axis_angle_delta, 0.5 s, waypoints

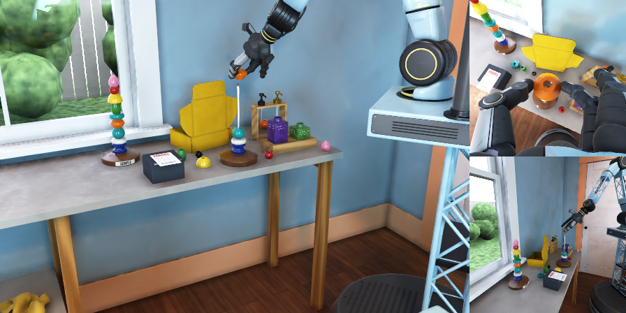R 691 -2 344, 65 -18 -74, -26 -96 0, 49, tips 0 -38 176, 30 95 177, 0 34 178, -30 103 174. Camera -100 1554 666, 44 -83 -35, -89 -46 -1

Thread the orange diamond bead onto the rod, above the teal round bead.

position: 0.4 0.0 -10.8; rotation: -0.25 -0.97 0.07 1.2; gripper: 3.4; thumb: 0.0 1.4 -0.3; index: 0.0 0.1 -0.1; middle: 0.0 -1.8 -0.5; ring: 0.0 0.5 -0.4
